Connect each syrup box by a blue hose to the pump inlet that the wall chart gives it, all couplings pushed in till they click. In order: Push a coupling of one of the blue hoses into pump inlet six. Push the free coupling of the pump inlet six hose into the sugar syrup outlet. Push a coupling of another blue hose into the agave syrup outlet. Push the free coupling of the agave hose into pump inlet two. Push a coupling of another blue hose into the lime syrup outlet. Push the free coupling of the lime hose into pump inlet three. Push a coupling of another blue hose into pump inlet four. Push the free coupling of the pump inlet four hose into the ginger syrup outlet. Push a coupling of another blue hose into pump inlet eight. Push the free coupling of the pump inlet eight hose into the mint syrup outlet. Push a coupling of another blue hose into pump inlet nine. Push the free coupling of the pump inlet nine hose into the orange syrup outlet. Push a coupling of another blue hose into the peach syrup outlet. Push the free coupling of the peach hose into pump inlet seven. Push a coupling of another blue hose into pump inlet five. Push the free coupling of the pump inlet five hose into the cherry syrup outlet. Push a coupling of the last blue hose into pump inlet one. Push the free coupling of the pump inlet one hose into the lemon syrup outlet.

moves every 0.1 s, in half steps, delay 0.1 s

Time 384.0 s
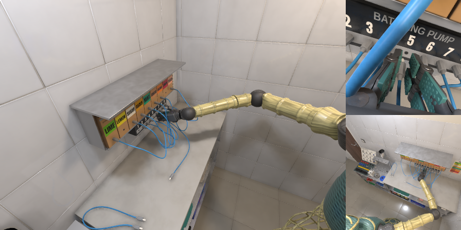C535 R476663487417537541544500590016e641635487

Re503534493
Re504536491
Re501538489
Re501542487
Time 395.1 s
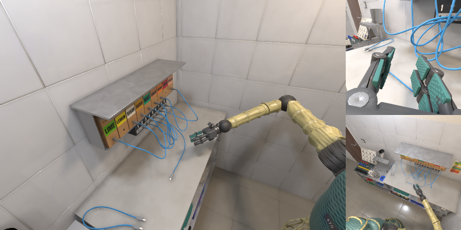C535 R532682444410515460466532588043e698648496

R482522481496474509500
R479524479496474509500
R472528474502472510500
R464530468508470510500e382408499
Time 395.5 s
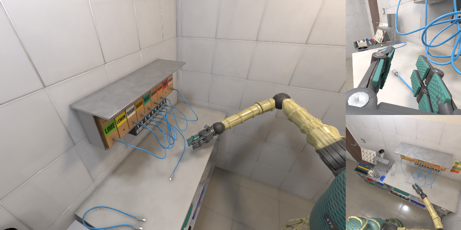C535 R528688439419508442447530579042e683639497

R458536463516468509500
R451540453525466507500
R446546444535466505500
R443546443539466502500
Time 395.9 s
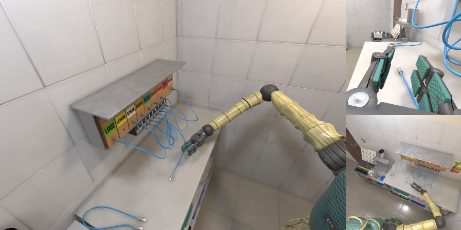C535 R517696430435515426427513567042e653622493

R443548443538466498500
R442548445535468496500
R442548449526468496500
R450542460515472496500
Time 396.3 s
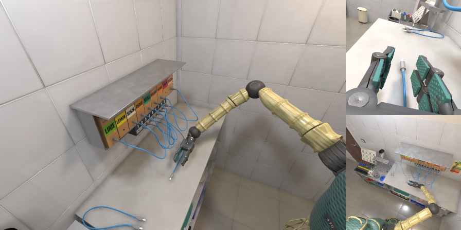C535 R504707419456535417412500547042e623612479

R464530473508482497500e416494448
R481516485503490499500e448494465
Re477494483
hold
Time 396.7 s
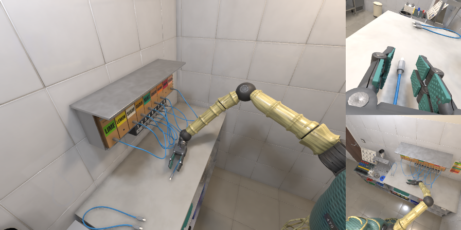C535 R499712415465538415408500538043e610611471

hold
hold
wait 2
R502500501
hold
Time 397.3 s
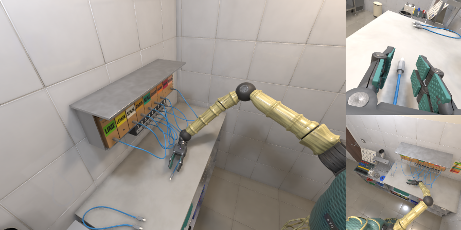C535 R499711415464538415408500539043e610610471

hold
R500500500
hold
R499500497500500500487
R495506491e487496490
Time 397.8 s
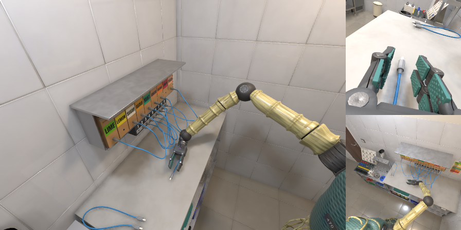C535 R499712415464538415408500539042e610611471

R492514483e471494478
R489522475e463492470
R489526471499498502500e459496466
R491522476e468502474
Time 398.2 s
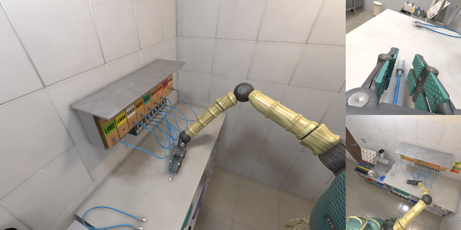C535 R497715412464538415408500539029e602610465

R493516486
R496506494
hold
hold
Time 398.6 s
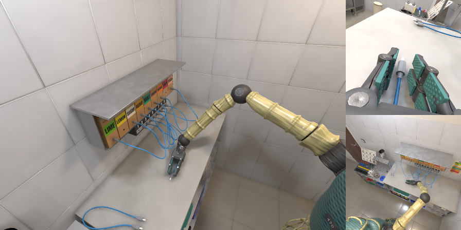C535 R496717410464537414408500538029e600610464

R500506496501500498490
R500506496500500500490
R500508496500500500473
hold
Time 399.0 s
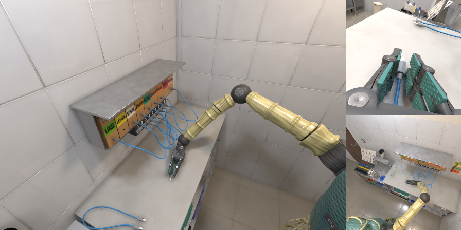C535 R496717409464537414408499538019e600610464

hold
hold
R503500497503502499500
R511484494503504499500
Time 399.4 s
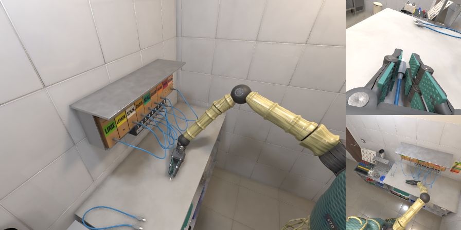C535 R496717409464537414408500538016e601610464

R526460496504508500500e546464525
R542434504507512499500e576444540
R555420510508516497500e592430540
R557422515508518493500
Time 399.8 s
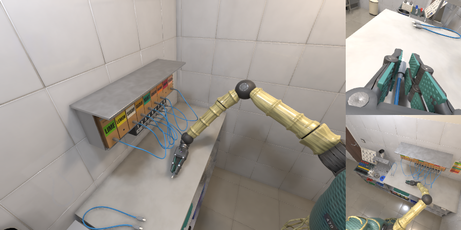C535 R503708410458541419411499546016e615599471

R554434521507520490500
R553440524508520488500
R555442530508520486500
R553444533509522484500e558402474
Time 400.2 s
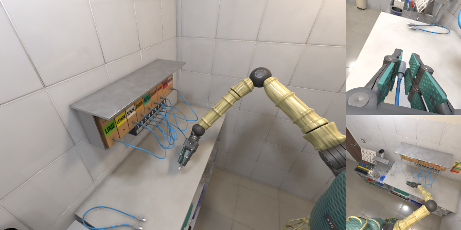C535 R515694414449548429419502559016e633582473

R551446537508522482500e538382445
R551440543511526476500e530364419
R554430556513530473500e532354396
R557422568515534472500e532354378
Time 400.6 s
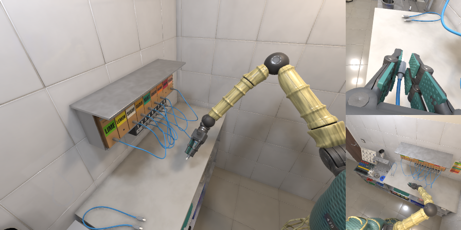C535 R526681423445560442432509573016e642556459

R552418574516534474500
R543418579515534476500
R536416585517536482500
R532410594519536487500
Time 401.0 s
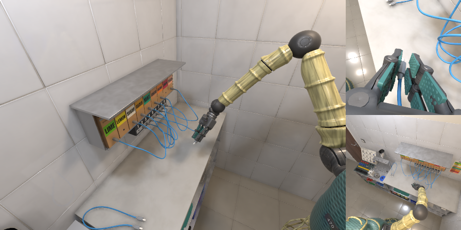C535 R538664440445575463455510589016e648531431

R527408598518536495500e491434362
R519408601518534504500e469450361
R504412601518534513500e462468381
R493418600515532520500e457486407
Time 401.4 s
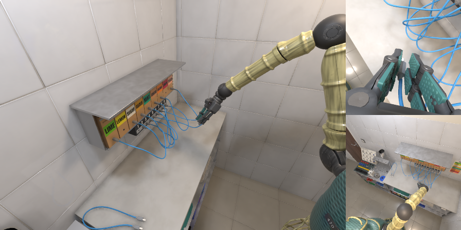C535 R543645461439578488480499598016e644520405

R485426601512530526500e447500434
R474432600510530531500e435512450
R459442600508530535500e415526461
R441452599508530535500e427532495
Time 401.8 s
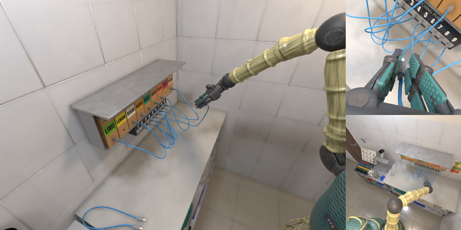C535 R540630483424565508503491600016e630522393

R423470595506530534500e447534533
R414488591500530533500
R401506582497530530500
R389516570496530522500
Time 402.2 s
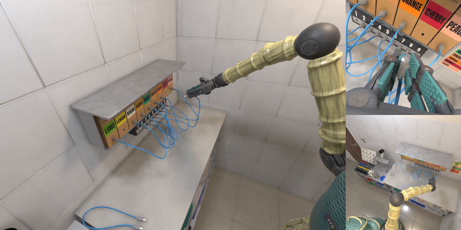C535 R524625503415546527527493596016e618531402

R394520555497526516500e416562519
R411516541498518510500e433554516
R439510527499512506500e452540509
R461506513e470526504
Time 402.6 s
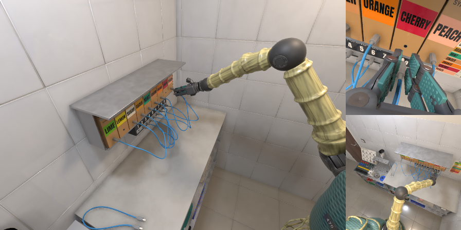C535 R504629515417539540543500590016e605542407

R479500503499502502500e483514499
Re492506498
hold
hold
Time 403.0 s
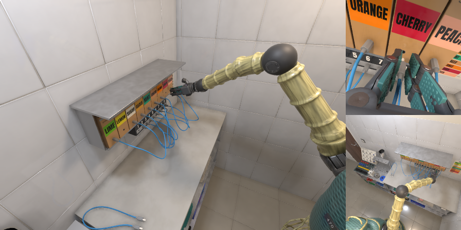C535 R500630517417538541545501590016e602544407

R488500501503500503500
R475498506
R474500508503500503500
R481498507
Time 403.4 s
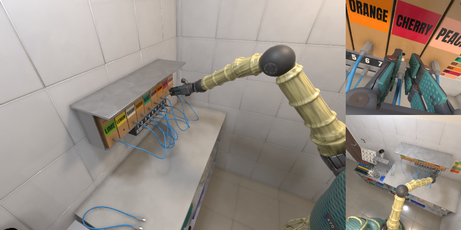C535 R497630518417536541545500590016e600546407

R486498507e499508513
R487496505
R492498503
hold
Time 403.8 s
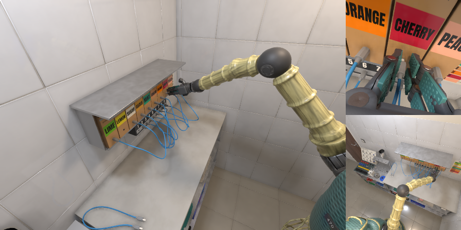C535 R495630519416536541544500590016e600547409

hold
R483498508
R473498512
R469500514
